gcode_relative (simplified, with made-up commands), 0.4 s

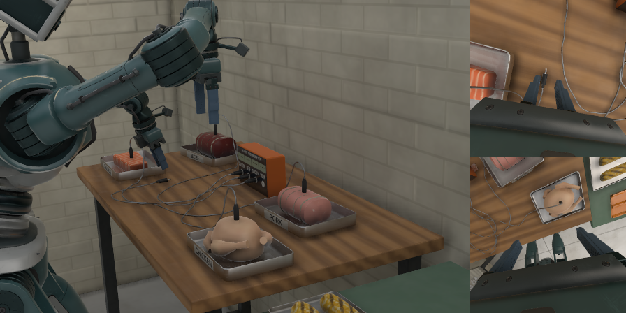R 400 -117 1164, 0 0 -100, 0 -100 0, 110. L 375 428 911, 30 5 -95, 18 -98 0, 30. Base. Camera 86 -1483 1446, 25 93 -26, 96 -28 -5

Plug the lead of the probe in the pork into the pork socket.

T2 G91 G1 X-9.3 Y6.0 Z-3.8
